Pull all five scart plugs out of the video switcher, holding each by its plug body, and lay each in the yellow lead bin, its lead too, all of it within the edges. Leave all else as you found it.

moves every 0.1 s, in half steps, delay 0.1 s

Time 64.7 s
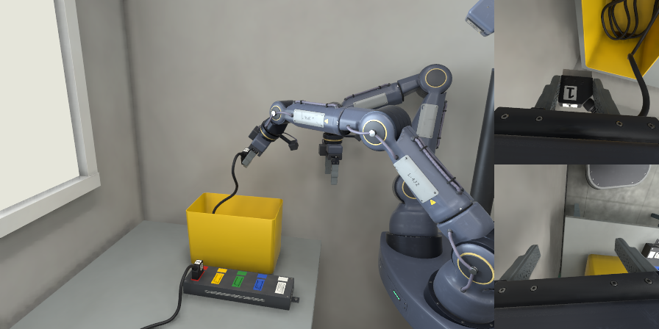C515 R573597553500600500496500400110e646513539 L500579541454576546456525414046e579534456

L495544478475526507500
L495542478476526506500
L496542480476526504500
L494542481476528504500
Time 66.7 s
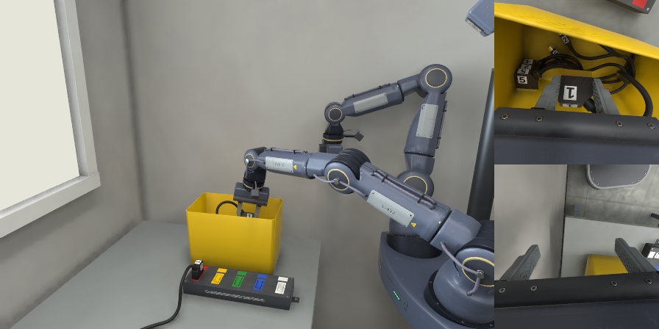C515 R573597553500600500496500400110e646513539 L498630526484598511402483509046e562564464

L513566485
L508544492
L505522496
hold
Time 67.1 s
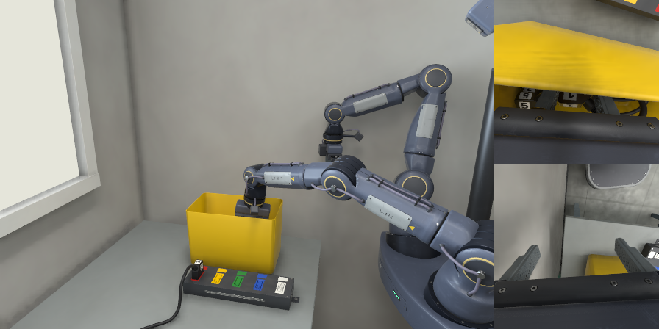C515 R573597553500600500496500400110e646513539 L500642524487599508401486510046e561567464

hold
hold
hold
hold
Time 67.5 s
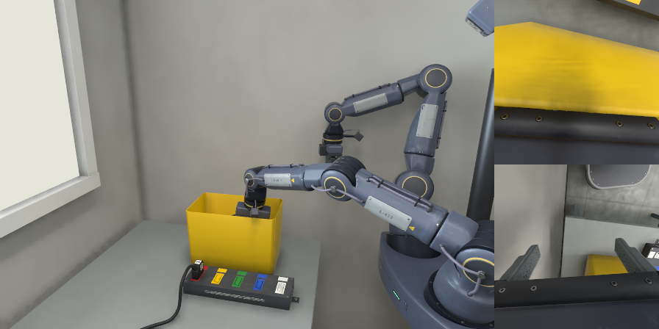C515 R573597553500600500496500400110e646513539 L500643524487599508401487510080e561567464

hold
hold
hold
L502496499
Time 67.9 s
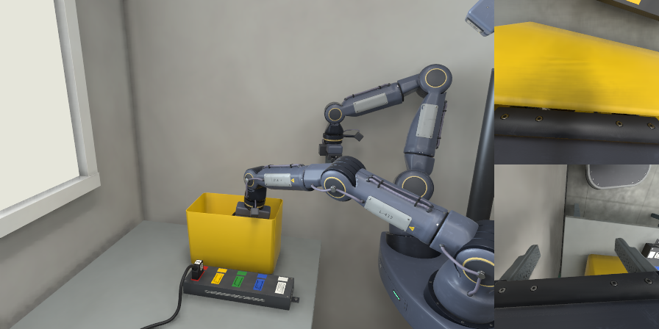C515 R573597553500600500496500400110e646513539 L500643524487599508401487510080e561567464

hold
L502498499
hold
hold
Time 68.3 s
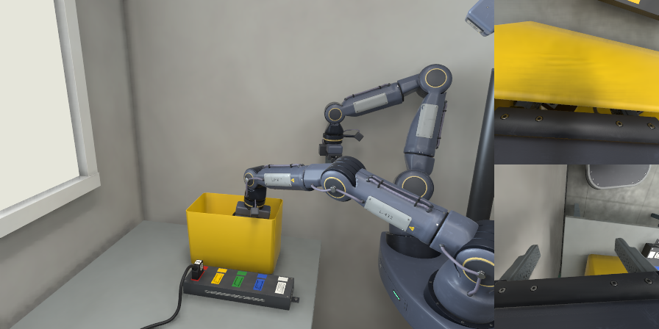C515 R573597553500600500496500400110e646513539 L500643524487599508401487510080e561567464

L501492497
L500464500
L496434502500498500500
L496416502503488503500
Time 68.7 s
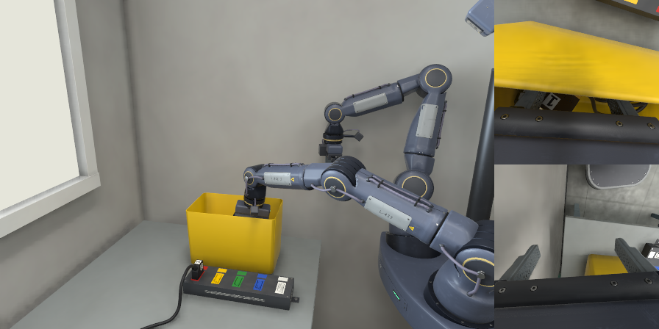C515 R573597553500600500496500400110e646513539 L500637524487599508401486509080e562566464

L496412502505476507500
L494412501506468508500
L491412495508466508500
L487416486510466509500
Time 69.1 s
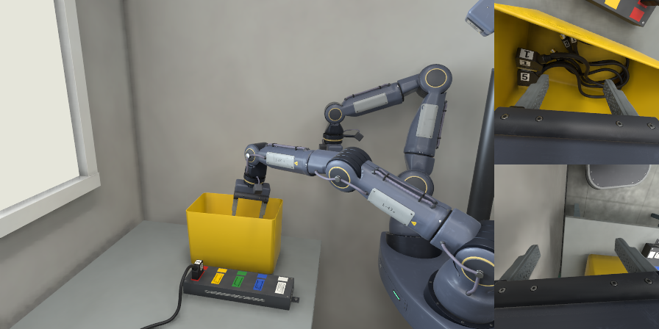C515 R573597553500600500496500400110e646513539 L498618525481598509402482490080e565559464

L482418473511464510500
L477430453510464509500
L473446440510466509500
L469468429512466508500
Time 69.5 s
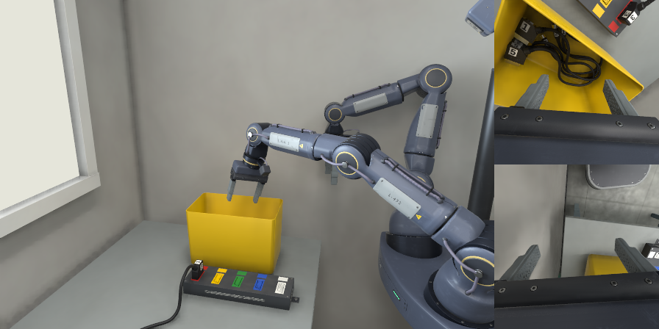C515 R573597553500600500496500400110e646513539 L493602518472595510410478463080e567547457

L469484420515466509490
L468502418515466509500
L467514420515466509500
L469530429514468507500
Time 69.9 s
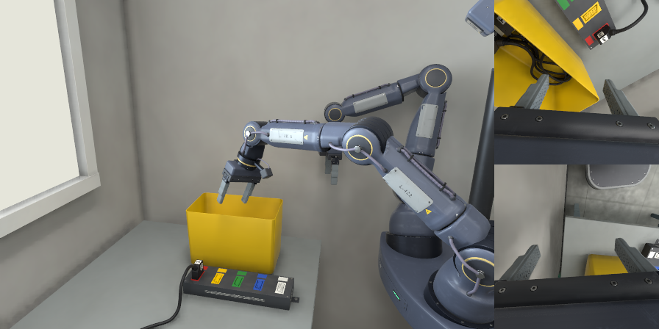C515 R573597552500600500496500400110e646513539 L485600501463592512424478438079e569537445

L469544435517468508500
L471558449517468508500
L472566462517468508500
L476576476518468507500
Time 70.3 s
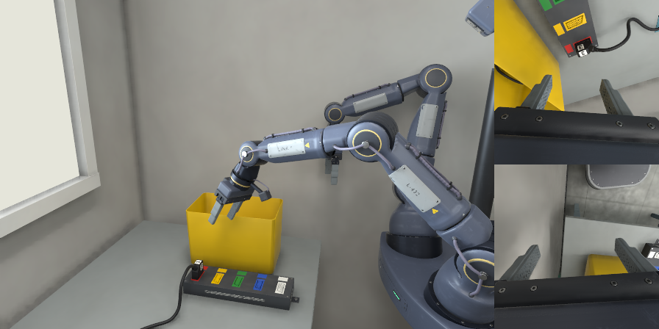C515 R573597552500600500496500400110e646513539 L478612489455588513443483419070e567536441

L478580485519470509500
L481580495519470509500
L485576500518472507500
L488568503518476505500
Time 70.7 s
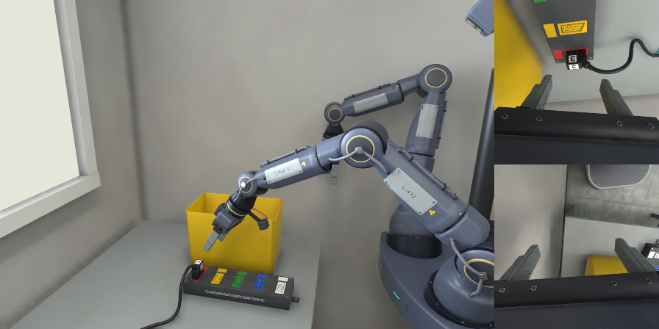C515 R573597553500600500496500400110e646513539 L473629487447584514465493407070e564543447

L490552502513482505500
L496528500
L501506497503498501500
hold
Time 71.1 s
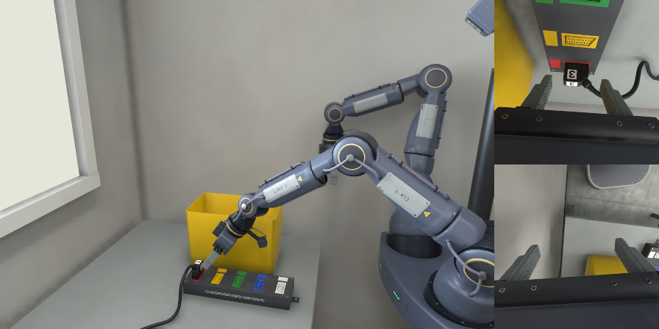C515 R573597553500600500496500400110e646513539 L471639487443581515475500403070e563547450

hold
L490518502
L476538506498500501500
L472544506
